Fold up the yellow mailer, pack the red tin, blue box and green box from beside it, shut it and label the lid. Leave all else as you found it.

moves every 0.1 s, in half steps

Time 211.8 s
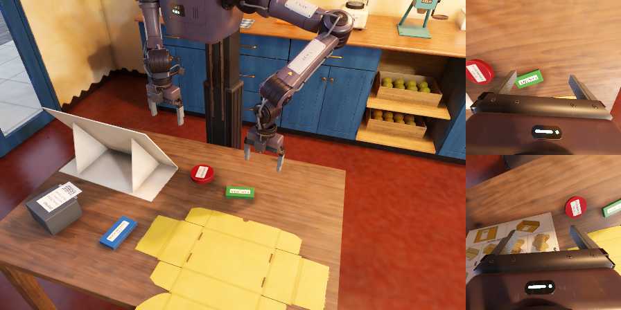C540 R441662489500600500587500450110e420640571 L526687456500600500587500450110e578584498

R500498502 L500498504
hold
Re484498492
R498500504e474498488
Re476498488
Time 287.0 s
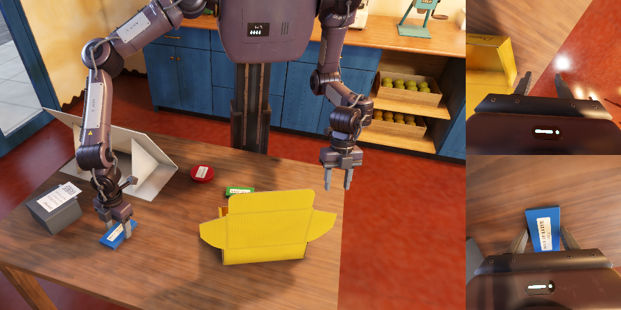C540 R410714404496600492589500455066e408596467 L579677417503597474600500510048e584636515

R500498502500500500496
hold
R500498502500500500496
hold
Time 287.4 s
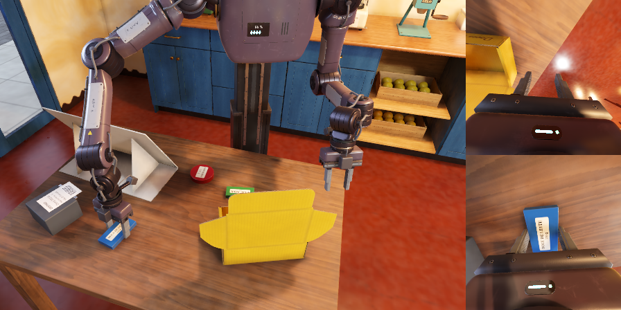C540 R410714404497600492589500455058e408596467 L579677417503597474600500510048e584636515

R502498502500500500496
hold
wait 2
R502498504498500500496
hold
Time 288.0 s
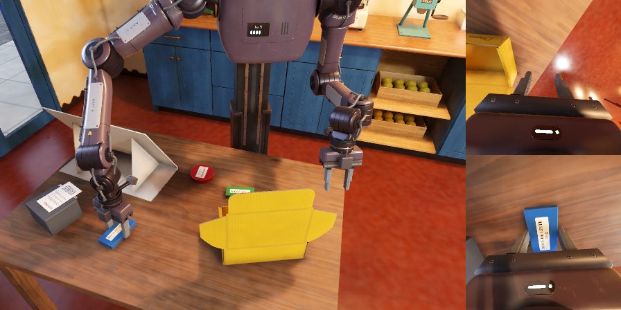C540 R410714404497600492589499455056e408596467 L579677417503597474600500510048e584636515

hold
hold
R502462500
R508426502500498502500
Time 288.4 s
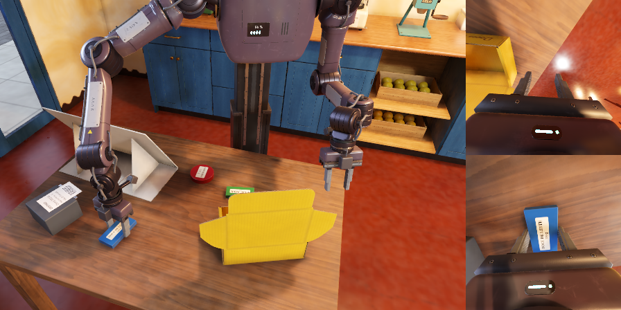C540 R410711404497600492589499455056e406594468 L579677417503597474600500510048e584636515

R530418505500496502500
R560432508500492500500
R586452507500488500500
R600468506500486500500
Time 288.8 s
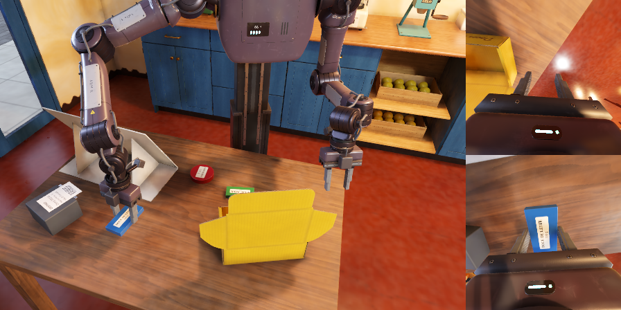C540 R421697405496600492592500460056e402587470 L579677417503596474600500510048e584636515

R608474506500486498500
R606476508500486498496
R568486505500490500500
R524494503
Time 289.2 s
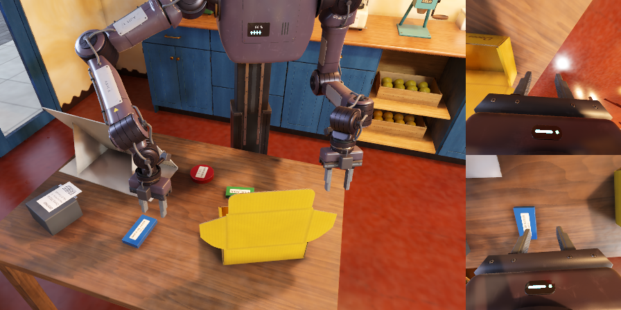C540 R442692406497600491595500469053e405591468 L579677417503597474600500510048e584636515

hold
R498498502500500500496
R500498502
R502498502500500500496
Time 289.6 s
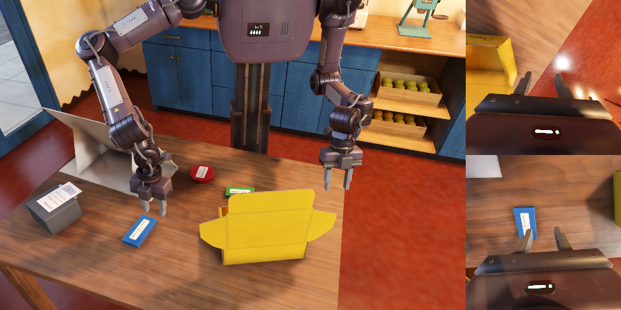C540 R441692406498600491595500469045e405591467 L578677417503596474600500510048e584636515

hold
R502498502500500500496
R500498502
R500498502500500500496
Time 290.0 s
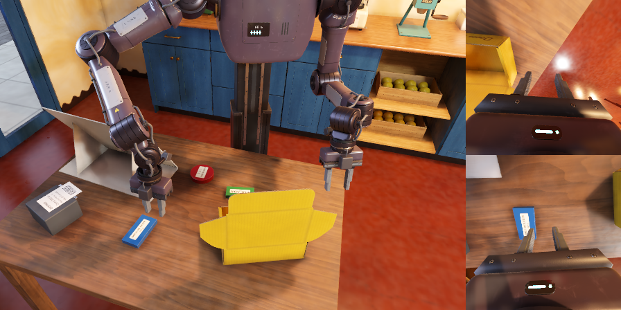C540 R442692406498600492595500469037e405591467 L579677417503597474600500510048e584636515

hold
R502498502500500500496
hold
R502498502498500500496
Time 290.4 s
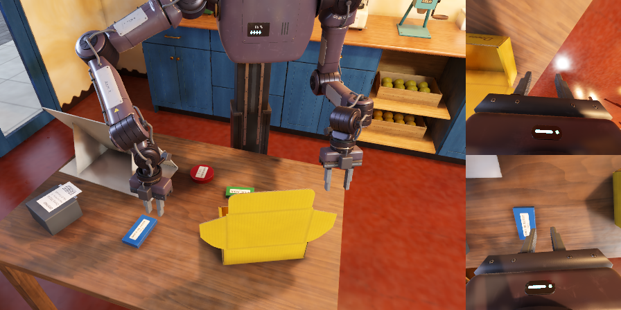C540 R442692406498600492595500469029e405591467 L579677417503597474600500510048e584636515

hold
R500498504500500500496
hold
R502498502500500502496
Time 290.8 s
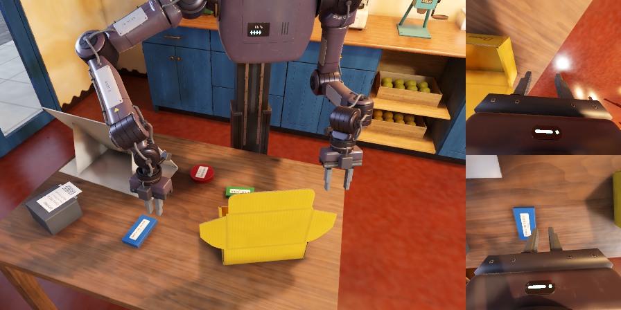C540 R441692406498600491595499469021e405591468 L579677417503596474600500510048e584636515

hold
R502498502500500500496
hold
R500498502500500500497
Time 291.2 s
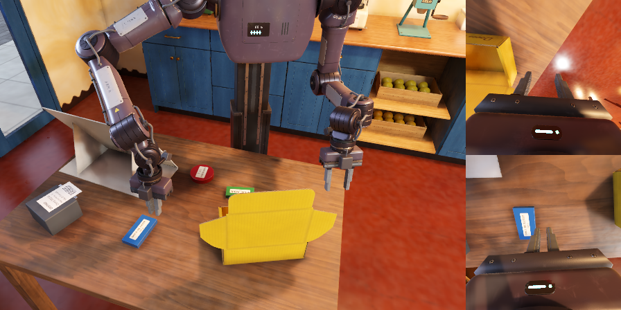C540 R442692406497600491595500469013e405591467 L579677417503597474600500510048e584636515

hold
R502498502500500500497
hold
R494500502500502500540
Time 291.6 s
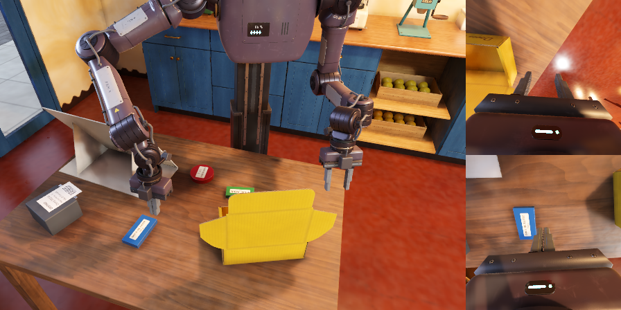C540 R442692406498600492595500469002e405591467 L579677417503597474600500510048e584636515

R476508503500504500540
R462514503500506500540
R456518504500508500540
R458516504498508500540
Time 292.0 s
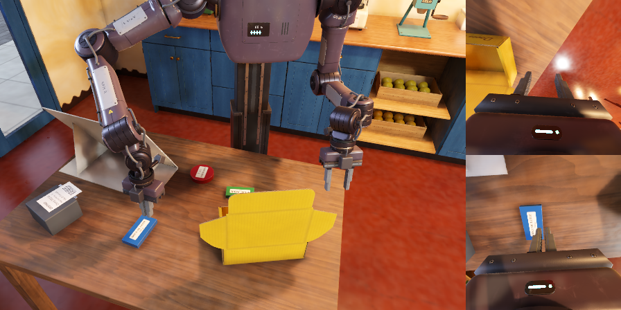C540 R434695406497600492594500465013e404590469 L579677417503596474600500510048e584636515

R464514505500506500540
R472510503500504502540
R482506501500502502532
R490504502500502500500
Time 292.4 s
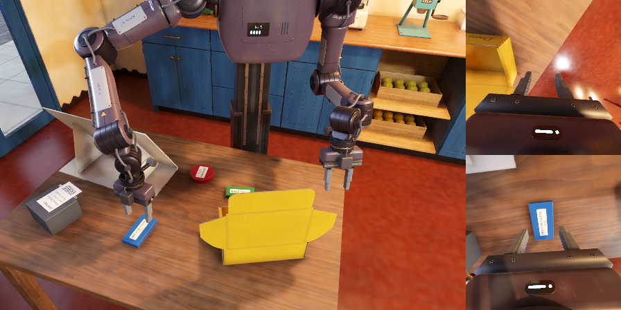C540 R428698406496600492593500462071e403590470 L579677417503597474600500510048e584636515

R498500502
hold
hold
R502524502
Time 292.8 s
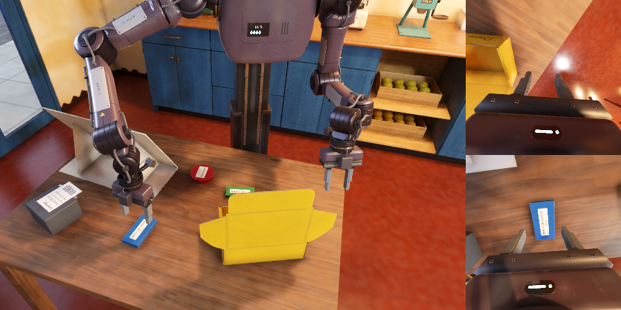C540 R427698406497600492592500462074e403589470 L579677417503597474600500510048e584636515

R502550500
R502552500
R500542500
R500538500
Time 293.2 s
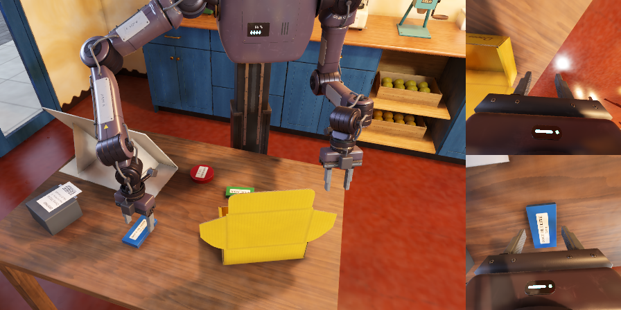C540 R427709406497600492592500461074e407596468 L579677417503597474600500510048e584636515

R500532500
R500518500
hold
hold
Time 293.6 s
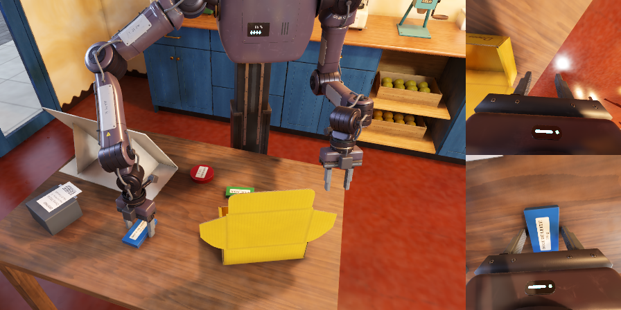C540 R427714406497600492592500462074e409599468 L579677417503597474600500510048e584636515

hold
hold
hold
R502496500
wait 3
R502498502500500500496
hold
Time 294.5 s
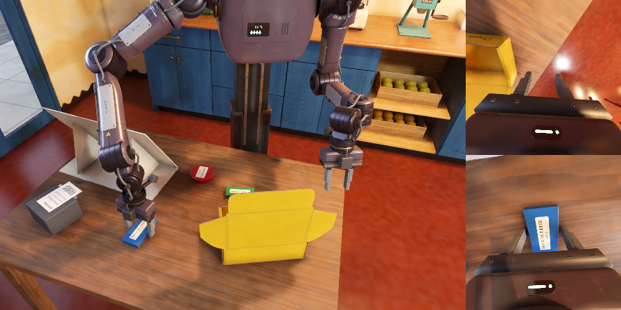C540 R427714405497600492592500462074e409599467 L579677417503597474600500510048e584636515

hold
R500498502498500500496
hold
R502496504500500500496
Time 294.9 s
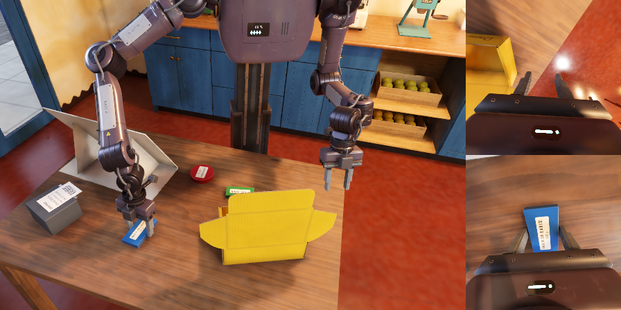C540 R427714405497600491592500462066e409599468 L579677417503597474600500510048e584636515

hold
R502498502500500502496
hold
R500498502500500500496
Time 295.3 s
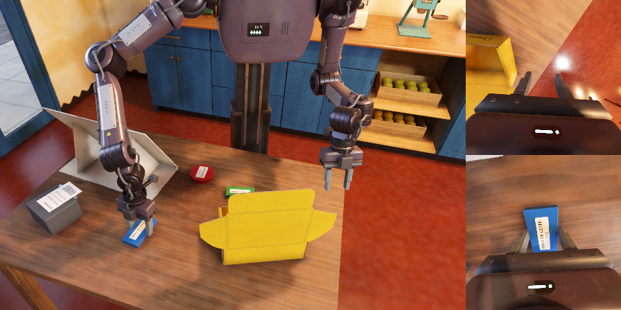C540 R427713405496600492592500462058e409599468 L579677417503597474600500510048e584636515

hold
hold
R502498502500500500496
hold
R502498502500500500505
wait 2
R502464502
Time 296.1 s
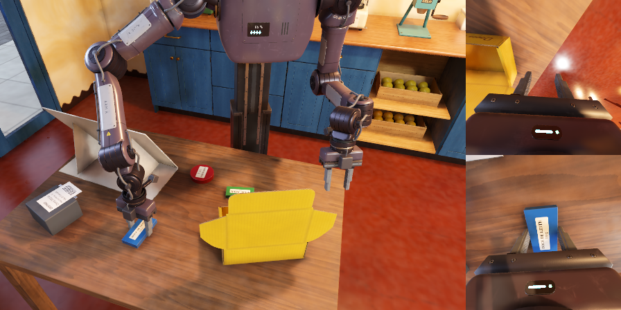C540 R427713405496600492592500462056e409599468 L579677417503596474600500510048e584636515

R506428502
R526420503500496500500
R554430506500492500500
R578448507500488500500e502494488
